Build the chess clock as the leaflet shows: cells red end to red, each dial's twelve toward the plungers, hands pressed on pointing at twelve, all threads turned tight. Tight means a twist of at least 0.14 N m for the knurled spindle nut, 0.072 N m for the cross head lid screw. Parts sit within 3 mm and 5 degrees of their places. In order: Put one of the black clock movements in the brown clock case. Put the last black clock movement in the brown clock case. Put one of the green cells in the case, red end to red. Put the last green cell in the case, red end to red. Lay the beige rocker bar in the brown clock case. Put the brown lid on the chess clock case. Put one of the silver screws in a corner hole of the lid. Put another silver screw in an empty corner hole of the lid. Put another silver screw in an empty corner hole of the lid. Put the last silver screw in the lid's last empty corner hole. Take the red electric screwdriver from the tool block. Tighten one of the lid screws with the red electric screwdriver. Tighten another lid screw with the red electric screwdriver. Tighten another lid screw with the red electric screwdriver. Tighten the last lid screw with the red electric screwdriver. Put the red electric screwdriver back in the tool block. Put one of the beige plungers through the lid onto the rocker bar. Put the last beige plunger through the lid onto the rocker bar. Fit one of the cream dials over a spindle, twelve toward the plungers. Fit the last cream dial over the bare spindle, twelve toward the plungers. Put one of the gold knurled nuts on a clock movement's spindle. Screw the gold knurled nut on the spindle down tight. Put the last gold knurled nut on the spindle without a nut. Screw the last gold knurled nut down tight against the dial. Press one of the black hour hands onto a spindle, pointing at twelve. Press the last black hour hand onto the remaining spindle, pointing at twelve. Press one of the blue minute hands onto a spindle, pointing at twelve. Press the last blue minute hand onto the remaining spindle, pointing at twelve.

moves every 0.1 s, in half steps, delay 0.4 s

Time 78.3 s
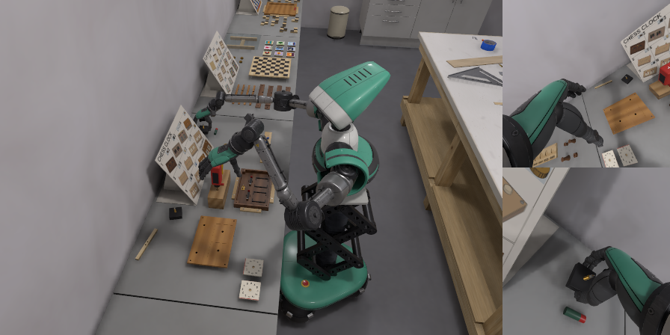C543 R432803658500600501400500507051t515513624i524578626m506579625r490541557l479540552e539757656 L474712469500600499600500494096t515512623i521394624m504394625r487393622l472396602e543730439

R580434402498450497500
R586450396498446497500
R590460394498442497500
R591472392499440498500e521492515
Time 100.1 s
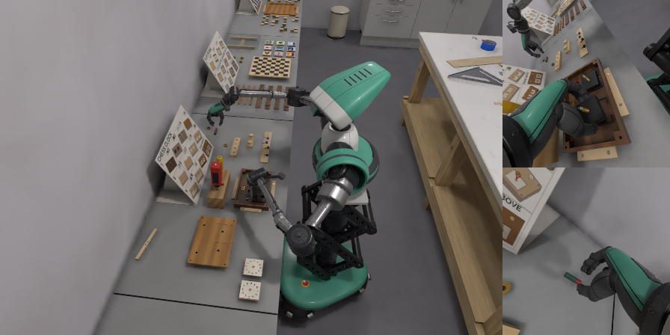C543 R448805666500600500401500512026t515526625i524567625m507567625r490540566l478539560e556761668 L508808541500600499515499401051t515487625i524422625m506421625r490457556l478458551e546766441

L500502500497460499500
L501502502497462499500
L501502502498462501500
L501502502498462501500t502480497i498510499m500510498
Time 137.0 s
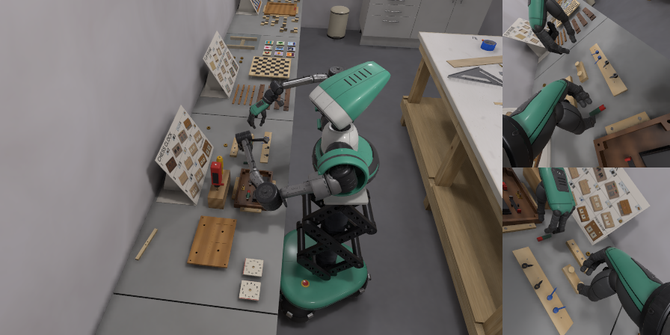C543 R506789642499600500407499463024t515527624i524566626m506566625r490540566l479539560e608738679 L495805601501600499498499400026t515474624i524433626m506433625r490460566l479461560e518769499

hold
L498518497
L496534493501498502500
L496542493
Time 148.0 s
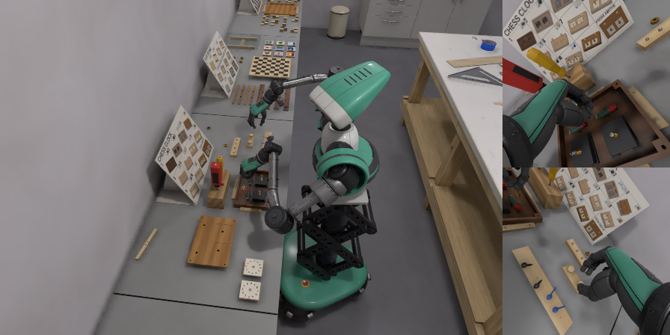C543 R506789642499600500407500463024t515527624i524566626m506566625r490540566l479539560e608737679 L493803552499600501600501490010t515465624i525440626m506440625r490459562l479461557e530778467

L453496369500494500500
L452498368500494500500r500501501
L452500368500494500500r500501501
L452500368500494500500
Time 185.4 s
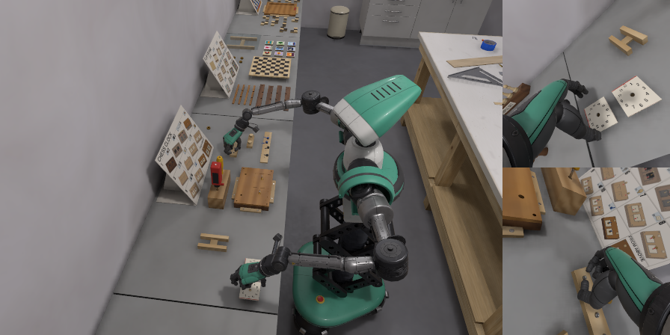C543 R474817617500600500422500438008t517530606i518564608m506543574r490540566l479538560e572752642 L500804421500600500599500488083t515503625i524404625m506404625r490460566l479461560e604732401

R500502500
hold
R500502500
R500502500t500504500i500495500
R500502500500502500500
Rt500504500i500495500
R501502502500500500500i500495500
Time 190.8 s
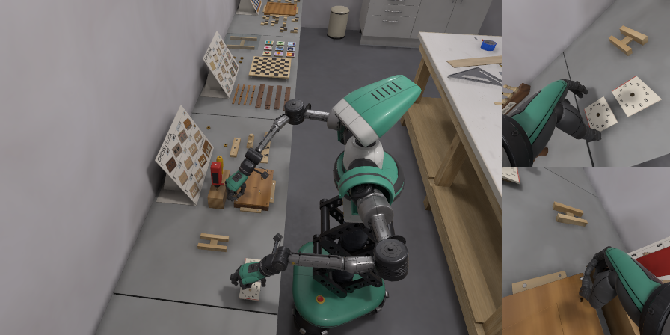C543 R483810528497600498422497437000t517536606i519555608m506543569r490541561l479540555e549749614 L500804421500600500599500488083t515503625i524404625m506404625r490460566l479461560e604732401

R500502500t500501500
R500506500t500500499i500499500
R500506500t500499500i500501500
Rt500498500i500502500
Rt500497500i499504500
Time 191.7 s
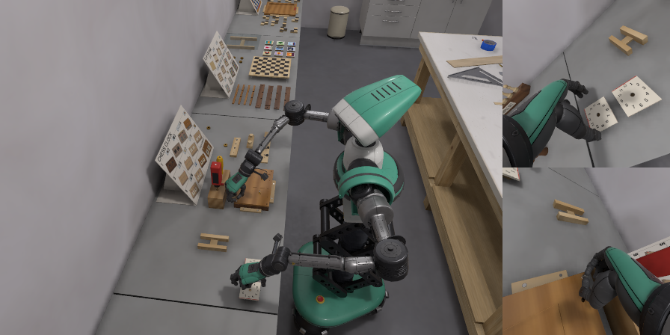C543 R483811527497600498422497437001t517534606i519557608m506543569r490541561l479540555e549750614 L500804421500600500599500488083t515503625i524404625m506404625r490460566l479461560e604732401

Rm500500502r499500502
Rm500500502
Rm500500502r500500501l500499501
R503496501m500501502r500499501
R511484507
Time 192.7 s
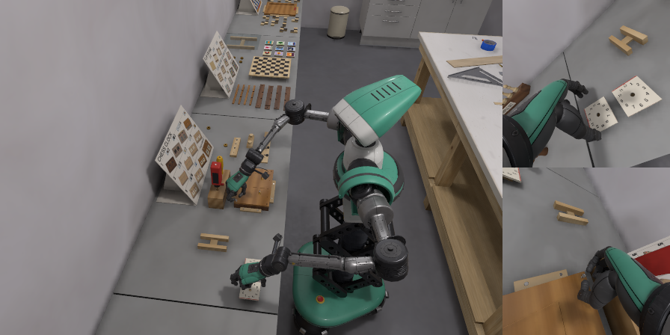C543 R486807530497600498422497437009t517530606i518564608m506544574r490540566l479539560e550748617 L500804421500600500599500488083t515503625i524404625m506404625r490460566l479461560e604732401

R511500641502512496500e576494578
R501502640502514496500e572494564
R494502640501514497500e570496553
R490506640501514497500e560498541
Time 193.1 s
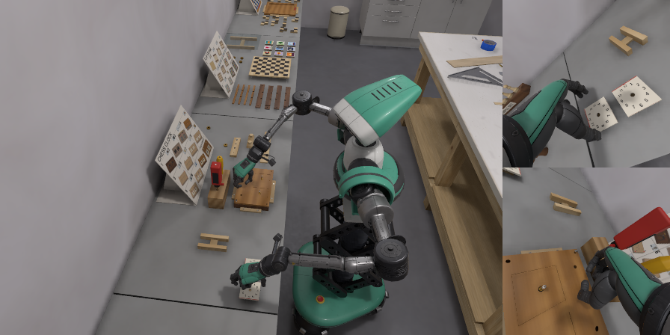C543 R492805552497600498419496442009t517530606i518564608m506544574r490540566l479539560e563745634 L500804421500600500599500488083t515503625i524404625m506404625r490460566l479461560e604732401

R484506639502514496500e552500531
R479508637502512496500e540498523
R470510635501512497500
R464510632502512499500
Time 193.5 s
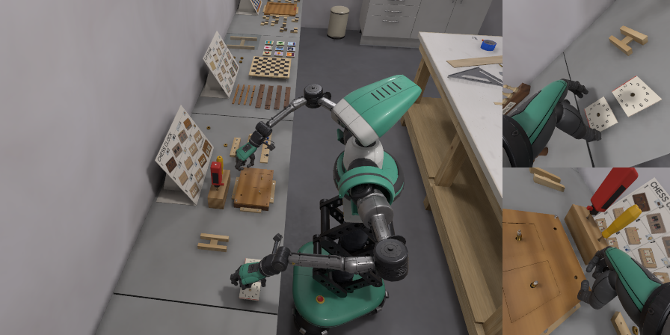C543 R490806584498600499413498451009t517530606i518564608m506544574r490540566l479539560e578745646 L500804421500600500599500488083t515503625i524404625m506404625r490460566l479461560e604732401

R458510619502508499500
R455512603502504499500
R456510574
R465508547
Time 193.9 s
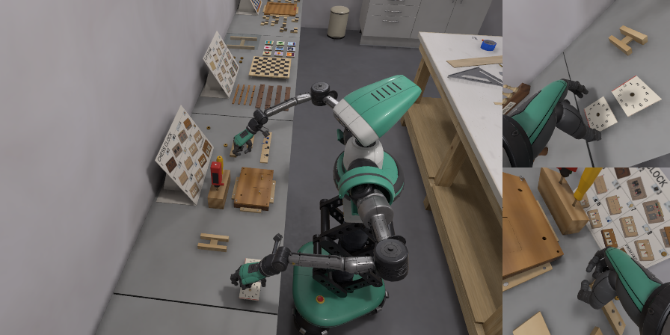C543 R484808612500600500409500458009t517530606i518564608m506544574r490540566l479539560e584745649 L500804421500600500599500488083t515503625i524404625m506404625r490460566l479461560e604732401

R480502521
hold
hold
hold
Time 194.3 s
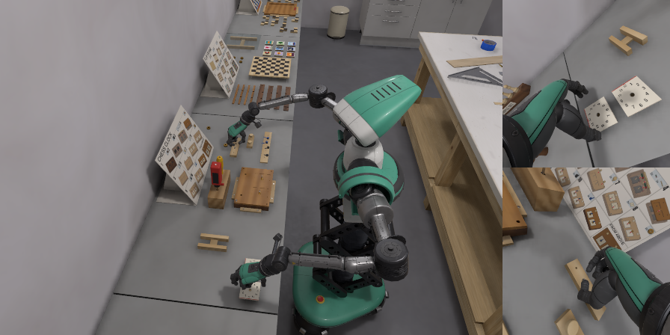C543 R476810626500600500409500459009t517530606i518564608m506544574r490540566l479539560e580748647 L500804421500600500599500488083t515503625i524404625m506404625r490460566l479461560e604732401

R500500500
hold
hold
hold
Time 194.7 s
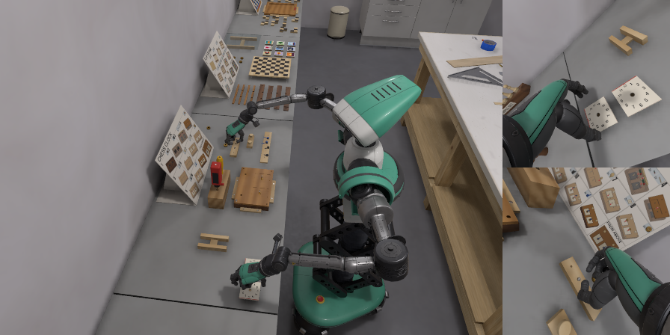C543 R476810626500600501409500459009t517530606i518564608m506544574r490540566l479539560e579748647 L500804421500600500599500488083t515503625i524404625m506404625r490460566l479461560e604732401

R497516499500502500500
R496532500
R496538500
R498532501498500501500e492506495
R498518501
R500506500
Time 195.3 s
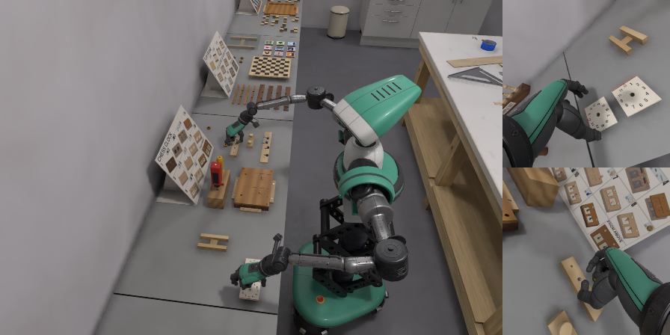C543 R475813626500600501408500460009t517530606i518564608m506544574r490540566l479539560e578749646 L500804421500600500599500488083t515503625i524404625m506404625r490460566l479461560e604732401

hold
hold
hold
hold
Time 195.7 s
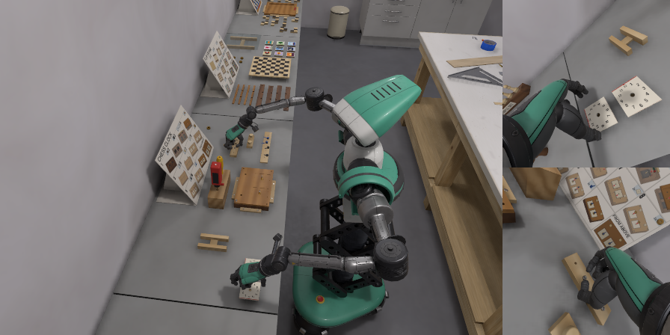C543 R475818626500600500408500460009t517530606i518564608m506544574r490540566l479539560e577750645 L500804421500600500599500488083t515503625i524404625m506404625r490460566l479461560e604732401

R500500500
R500502500
Rt500502500i500497500
R500502500500502500500t500504500i500495500
hold
Rt500503500i500496500
R503502501502498499500i500496500
Ri500496501
Rt500497501i500496501
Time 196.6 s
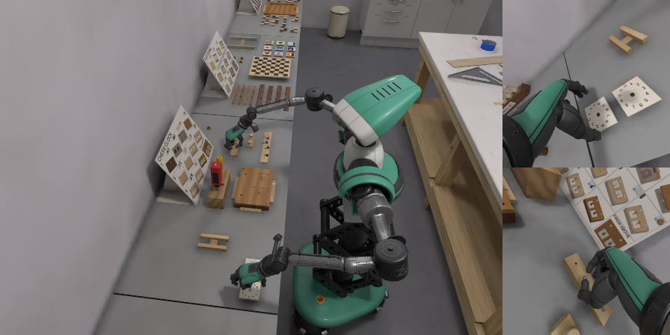C543 R474818626500600500408499461004t517533606i518560607m506544574r490540566l479539560e577750645 L500804421500600500599500488083t515503625i524404625m506404625r490460566l479461560e604732401

Rt500496500i500496500
Ri501495500
Rt501503499i500499499m500500499r500500499l500500499
Rm500500497r500500497l500500497
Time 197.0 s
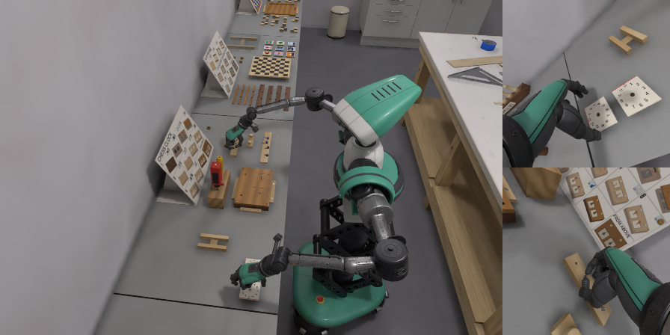C543 R475817626500600500408500460001t517534606i519556608m506544574r490540566l479539560e577750645 L500804421500600500599500488083t515503625i524404625m506404625r490460566l479461560e604732401

Rt501504499i500500499
Rm500500497r500500497l500500497
Rt500501500i500499500m500500497r500501497
R498500501
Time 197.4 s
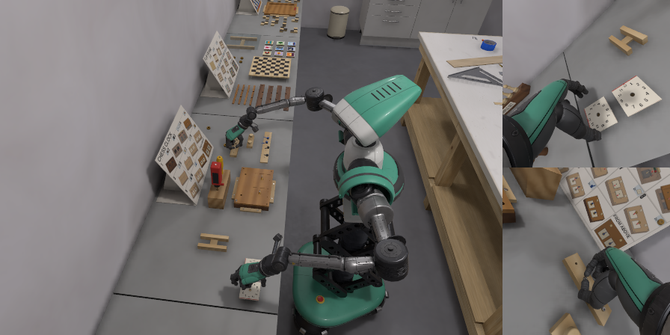C543 R475818626500600500408500460000t517533606i519553607m507544574r490540566l479539559e577750645 L500804421500600500599500488083t515503625i524404625m506404625r490460566l479461560e604732401

Rm500500498l501501499
hold
hold
hold
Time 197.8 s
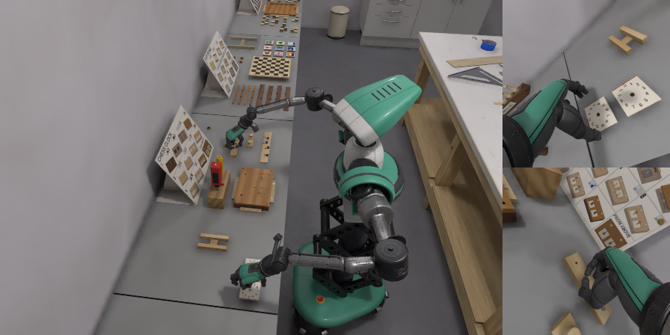C543 R475818626500600500408500460000t518535606i519554607m507544569r490541561l478539556e577750645 L500804421500600500599500488083t515503625i524404625m506404625r490460566l479461560e604732401

hold
R500486500
R500468500
R500456500t499502499i500497499
R503456493
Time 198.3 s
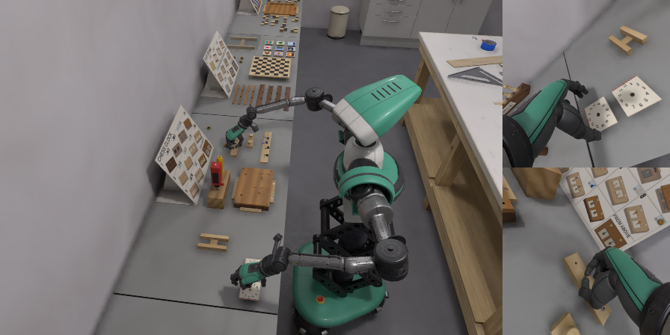C543 R475817626500600500408500460000t518535606i519554607m507544568r490541561l479540555e577750645 L500804421500600500599500488083t515503625i524404625m506404625r490460566l479461560e604732401

R512456469
R525458438
R539466403
R548472384497500499500e515480509
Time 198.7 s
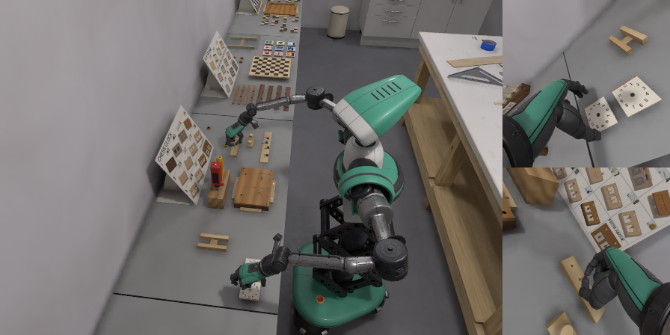C543 R475810625500600500408500460000t517535606i519554608m507544568r490541561l479540555e578748646 L500804421500600500599500488083t515503625i524404625m506404625r490460566l479461560e604732401

R554480373e508482505
R553486372e493488497
R553490369e482494490
R554496371e471496483
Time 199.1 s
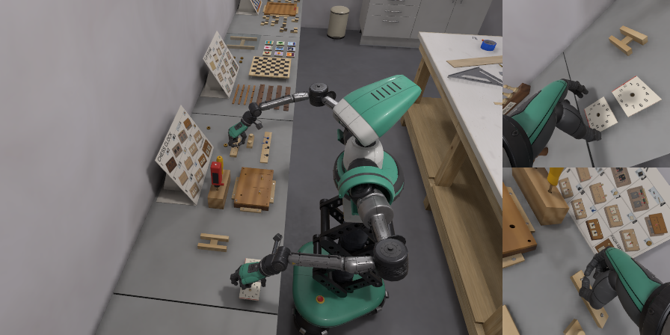C543 R482803608500600500408500460000t517535606i519554608m507544568r490541561l479540555e582744648 L500804421500600500599500488083t515503625i524404625m506404625r490460566l479461560e604732401

R554496371
R554500371
R553504369500498500500
R553508369e436506450
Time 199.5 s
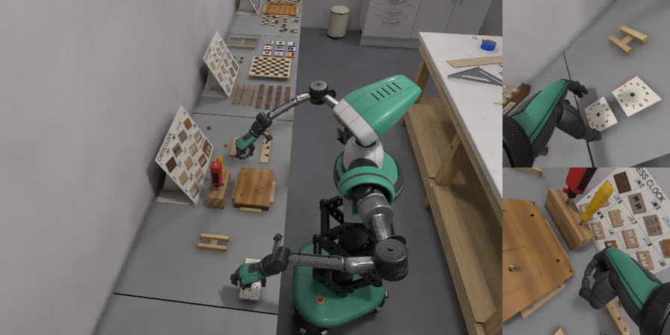C543 R495801578500600500408500460000t517535606i519554608m507544568r490541561l479540555e579742647 L500804421500600500599500488083t515503625i524404625m506404625r490460566l479461560e604732401

R554512371e431506437
R554514373e430508428
R550520383e434514423
R544522396e444518424
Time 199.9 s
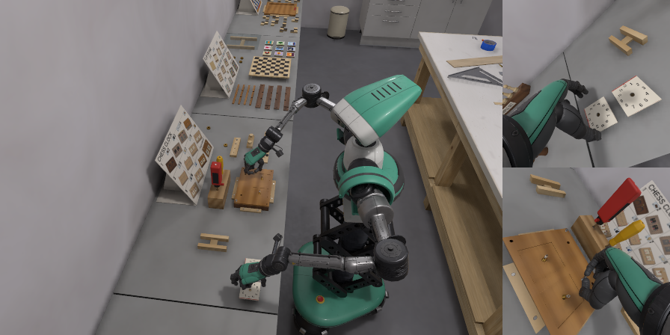C543 R506802551500600500409500459000t517535606i519554608m507544568r490541561l479540555e568743639 L500804421500600500599500488083t515503625i524404625m506404625r490460566l479461560e604732401

R535522423e461516440
R523518449
R511512477
R505506492
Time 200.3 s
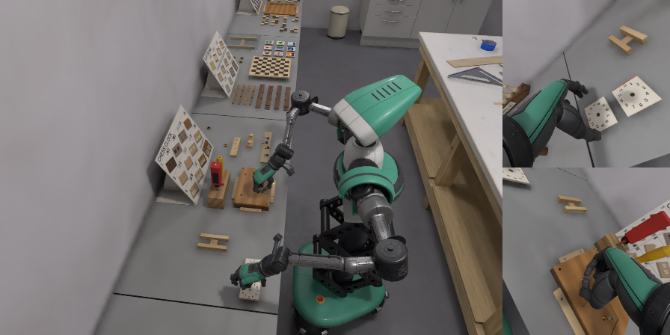C543 R515806530501600501409501459000t517535606i519554608m507544568r490541561l479540555e554746624 L500804421500600500599500488083t515503625i524404625m506404625r490460566l479461560e604732401

hold
hold
hold
hold
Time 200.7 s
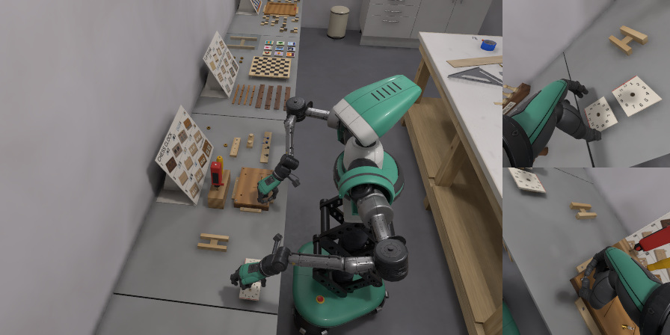C543 R518808523501600500409501459000t517535606i519554608m507544568r490541561l479540555e551748618 L500804421500600500599500488083t515503625i524404625m506404625r490460566l479461560e604732401

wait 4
R498500501494500501500
R498502504488500500500
R499504506487500498500
R498504504489500497500
R498506501
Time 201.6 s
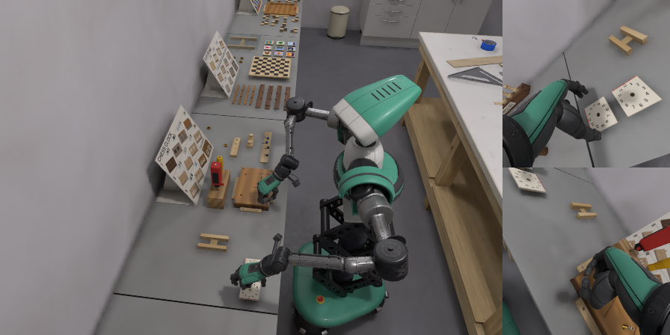C543 R518808523500600499409500459000t517535606i519554608m507544568r490541561l479540555e551748618 L500804421500600500599500488083t515503625i524404625m506404625r490460566l479461560e604732401

R500510500497500499500
hold
hold
hold
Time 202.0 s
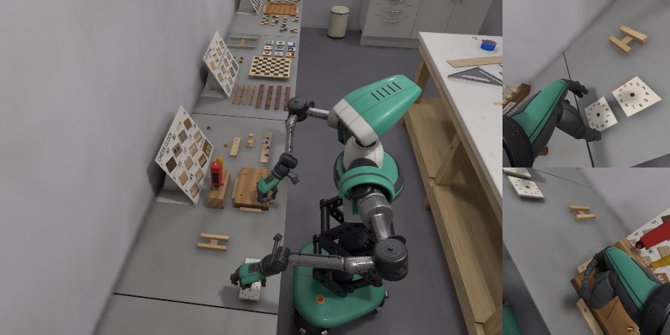C543 R517810523501600492409498460000t517535606i519554608m507544568r490541561l479540555e554750622 L500804421500600500599500488083t515503625i524404625m506404625r490460566l479461560e604732401

R500500500
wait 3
R500504500t500501500i500498499
R500506500t500501500i500499500
Rt500499500i500501500
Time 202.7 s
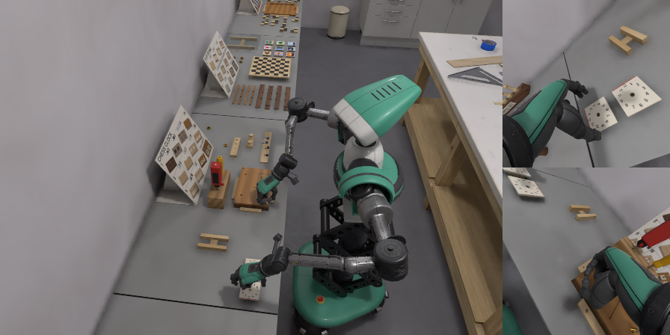C543 R517810523501600491409498460000t517535606i519554608m507544568r490541561l479540555e554751622 L500804421500600500599500488083t515503625i524404625m506404625r490460566l479461560e604732401

R499498503t500498500i500502500
R497482511t500497500i500503500
R491464527t500495500i499506500m500500501r500500501l500500501
R478460563500496500500i499508499m500500502r500500502l500500502
R463466597503490501500t500498500m500499503l500499503e554466573
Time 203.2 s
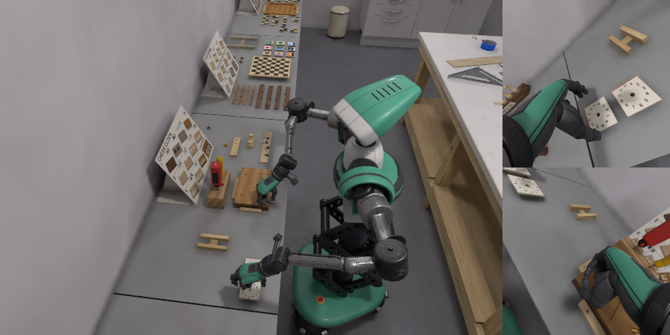C543 R517811523502600491409498460000t517534606i519554608m507544568r490541561l479540555e554751622 L500804421500600500599500488083t515503625i524404625m506404625r490460566l479461560e604732401

R455474621503486501500t501500500m500500504r500500502l500499503e570470579
R452480628503482501500m500500504r500500502e573474573
R451488631503480501500r500500502
R451492631504478500500
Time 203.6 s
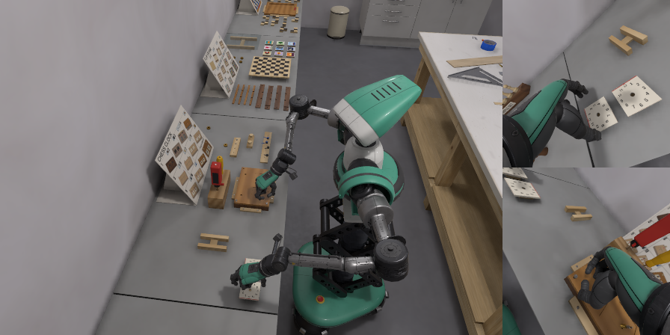C543 R514805532501600492409498458008t517530606i518562607m507544570r490541562l479540557e560746631 L500804421500600500599500488083t515503625i524404625m506404625r490460566l479461560e604732401

R449492632504478500500r500499501
R450496634504476500500r500499501
R452502632506474501500
R454504631506474501500
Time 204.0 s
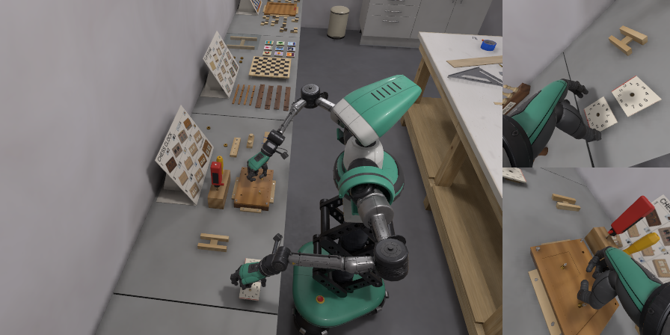C543 R504802559501600494416498446009t518530606i518564607m507543574r490541565l478539559e575743644 L500804421500600500599500488083t515503625i524404625m506404625r490460566l479461560e604732401

R452506632506476501500e503506501
R451510631506478501500e489506493
R453514630504480502500e476512487
R453518627503482501500e465518477
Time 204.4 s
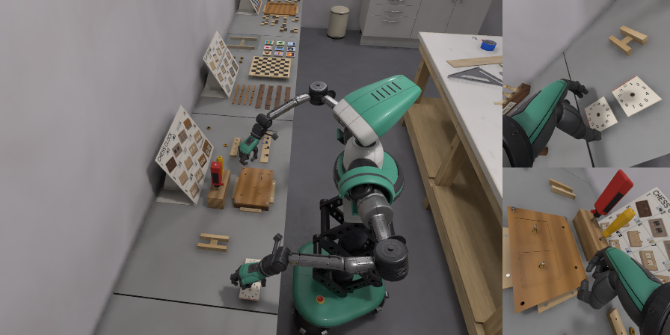C543 R493801589502600497428499431009t518530606i518564607m507543574r490540566l478539559e581744648 L500804421500600500599500488083t515503625i524404625m506404625r490460566l479461560e604732401

R456522620503486501500e458518470
R462526606503492501500e449516463
R472528581
R481520554
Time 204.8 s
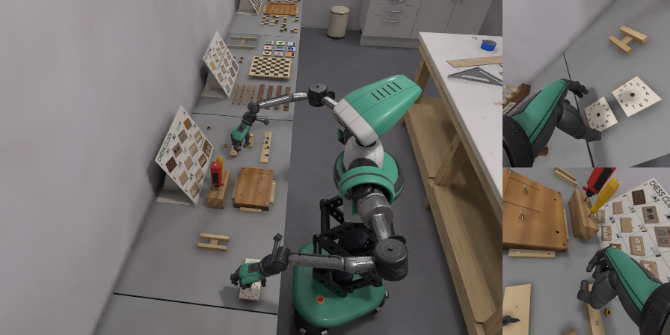C543 R484804613501600499437500422009t518530606i518564607m507543574r490540566l478539559e577747646 L500804421500600500599500488083t515503625i524404625m506404625r490460566l479461560e604732401

R491512527
R496504509503500501500
hold
hold
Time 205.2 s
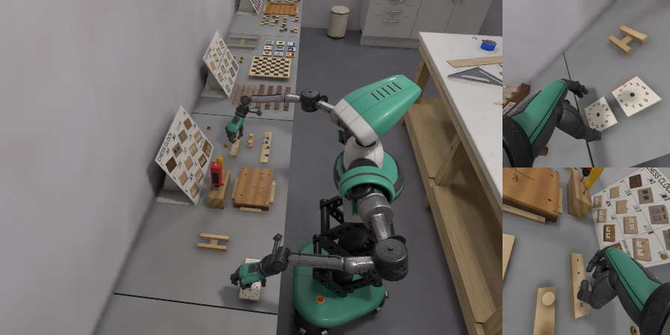C543 R477809633501600499441500419009t518530606i518564607m507543574r490540566l478539559e568750639 L500804421500600500599500488083t515503625i524404625m506404625r490460566l479461560e604732401

hold
R499516498
R499530498
R501536497
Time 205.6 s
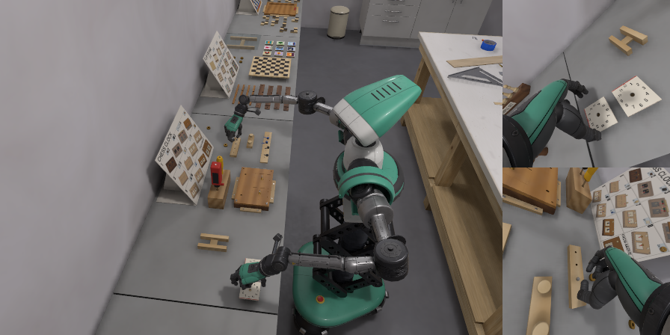C543 R476810635500600500441500419009t518530606i518564607m507543574r490540566l478539559e567750638 L500804421500600500599500488083t515503625i524404625m506404625r490460566l479461560e604732401

R499530498
R499518498
R500506500
hold
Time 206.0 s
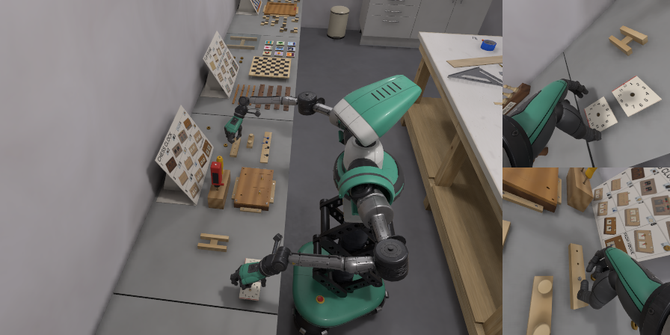C543 R475814635500600500441500419009t518530606i518564607m507543574r490540566l478539559e566752637 L500804421500600500599500488083t515503625i524404625m506404625r490460566l479461560e604732401

hold
R500500500
hold
R500502500
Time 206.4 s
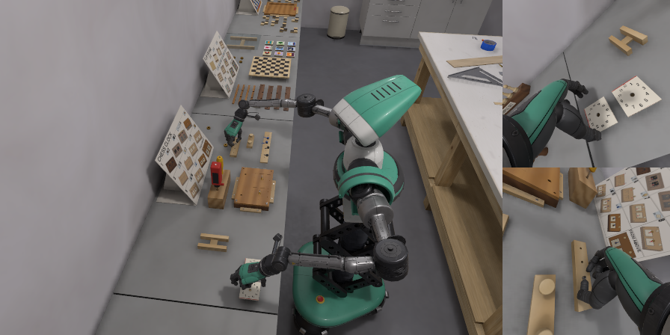C543 R475817634500600500441500419009t518530606i518564607m507543574r490540566l478539559e566754636 L500804421500600500599500488083t515503625i524404625m506404625r490460566l479461560e604732401

R500502500
R502502499t500503500i500498500
R502502499500502500500t500505500i501496500
R500500500
Ri500496501
R500500500500498500500i500496501
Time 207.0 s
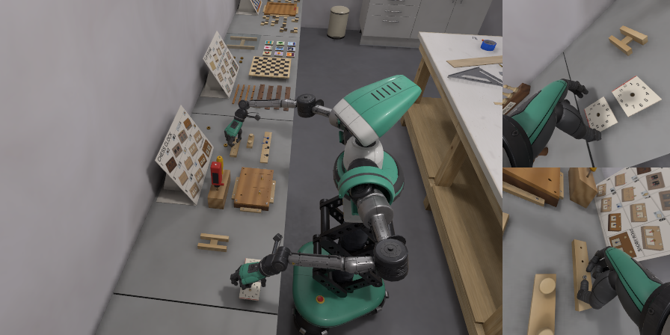C543 R475818634500600500441500419009t518530606i518564607m507543574r490540566l478539559e566754636 L500804421500600500599500488083t515503625i524404625m506404625r490460566l479461560e604732401

Rt500501500i500496500
Rt500502500i501495500
Rt500498500i501495500
Ri501495500
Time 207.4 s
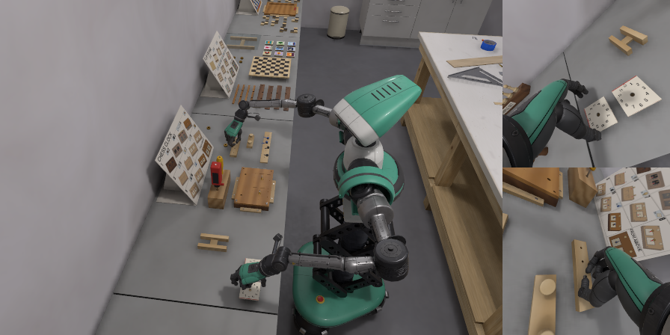C543 R475818634500600500440500420001t518535606i518559608m507543574r490540566l478539559e566754636 L500804421500600500599500488083t515503625i524404625m506404625r490460566l479461560e604732401

Rt500501499i500499499m499500499r500500499
Rt500504499m500500497r500500497l501500498
R501498502t500505499i499500499
R500484500m500500497r500500497l501500497
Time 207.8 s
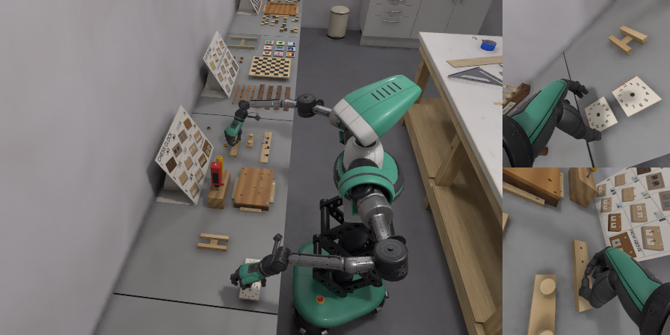C543 R475817634500600500441500419000t518534606i519554608m507543574r490540566l478539559e566754636 L500804421500600500599500488083t515503625i524404625m506404625r490460566l479461560e604732401

R500468500i500498499m500500497r500501498
R500458500r500501498l500501498
R502458496
R518462475
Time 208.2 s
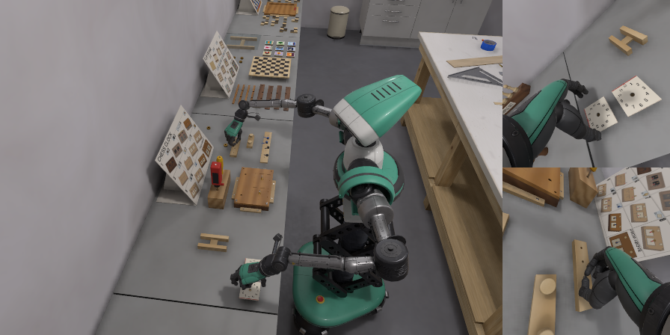C543 R475817634500600500441501419000t518536606i519555608m507543571r490540563l479539557e566753636 L500804421500600500599500488083t515503625i524404625m506404625r490460566l479461560e604732401

R541470452
R562478429
R576484414498500501500e577482549
R581490403e572482541
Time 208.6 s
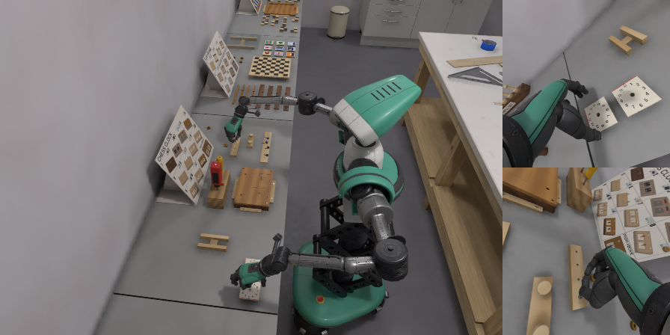C543 R477808632500600501441501419000t518536606i519555608m507543569r490541561l479540555e569750640 L500804421500600500599500488083t515503625i524404625m506404625r490460566l479461560e604732401

R583496402e563488530
R582500400e550492521
R580500402
R583504402
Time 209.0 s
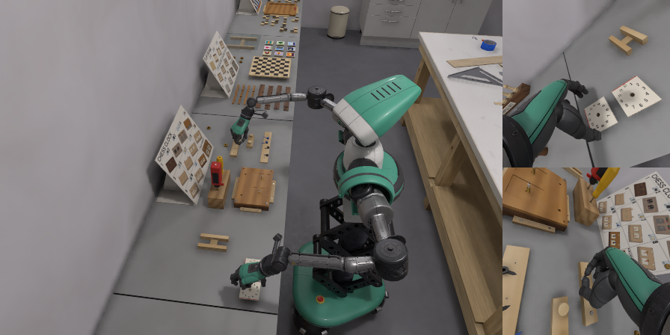C543 R489805618500600501441501419000t518536606i519555608m507543569r490541561l479540555e585746650 L500804421500600500599500488083t515503625i524404625m506404625r490460566l479461560e604732401

R582506405
R575508412
R565510423
R547510443
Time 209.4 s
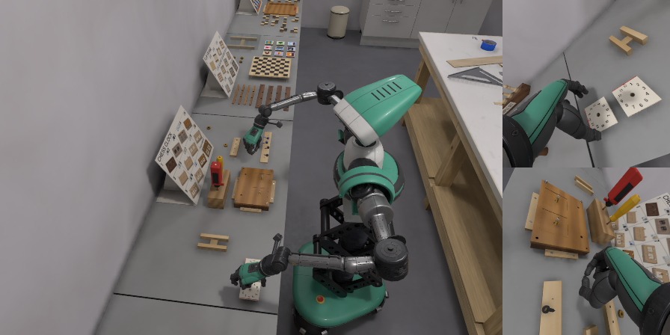C543 R508805596500600501441501419000t518536606i519555608m507543569r490541561l479540555e595745653 L500804421500600500599500488083t515503625i524404625m506404625r490460566l479461560e604732401

R531510462
R516506481
hold
hold
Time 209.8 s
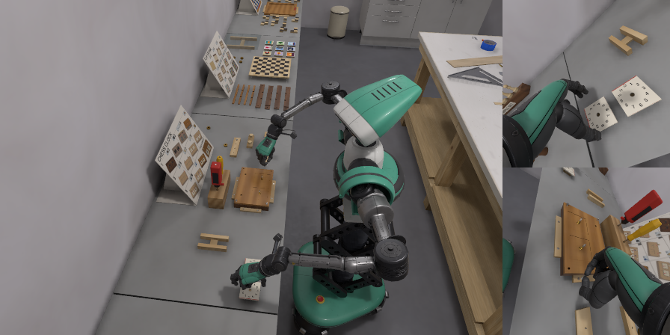C543 R521807581500600501441501419000t518536606i519555608m507543569r490541561l479540555e597746654 L500804421500600500599500488083t515503625i524404625m506404625r490460566l479461560e604732401

hold
hold
hold
hold
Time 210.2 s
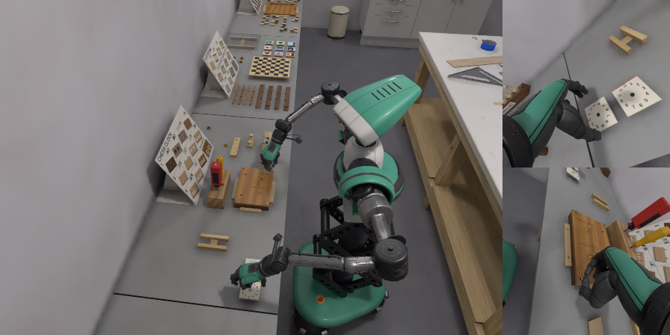C543 R524808577500600501441501419000t518536606i519555608m507543569r490541561l479540555e597746654 L500804421500600500599500488083t515503625i524404625m506404625r490460566l479461560e604732401

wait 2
R497502499499500494500
R496506500498500489500
R496508500498500489500
R496508500499500494500
R497510499
R500510500499500498500
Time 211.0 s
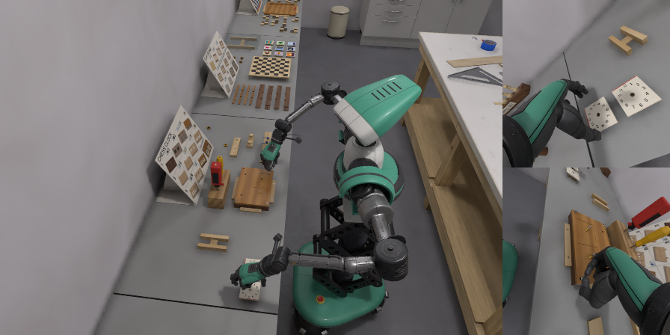C543 R524808577503600500441502419000t518536606i519555608m507543569r490541561l479540555e596746654 L500804421500600500599500488083t515503625i524404625m506404625r490460566l479461560e604732401

R502506499
R500502500
hold
hold
